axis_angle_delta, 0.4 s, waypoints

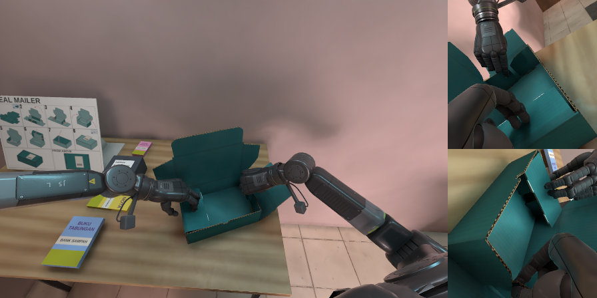R 415 -244 52, 47 -6 -88, 12 99 0, 0, tips 15 41 123, 17 52 125, 6 45 62, -10 43 56, -22 42 51. L 399 -19 77, -1 -16 -99, 4 99 -16, 40, tips 15 -19 124, 23 -73 124, 6 -74 123, -10 -40 66, -22 -39 60. Base. Camera 74 -28 613, 69 -25 -68, -34 -94 0

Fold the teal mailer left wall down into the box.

right position: 0.0 0.0 -0.4; rotation: 0.09 0.98 0.16 0.7; gripper: 0.0; thumb: 0.9 2.9 -1.5; index: 0.6 -2.8 -1.6; middle: 0.0 0.0 0.0; ring: 0.0 0.0 0.0; little: 0.0 0.0 0.0
left position: 0.1 0.5 -1.7; rotation: 1.00 -0.06 0.04 4.0; gripper: 4.4; thumb: 0.0 0.0 0.0; index: 0.1 -0.5 0.2; middle: 0.0 -0.3 0.3; ring: 0.0 0.0 0.0; little: 0.0 0.0 0.0
base: 0.0 0.0 0.0
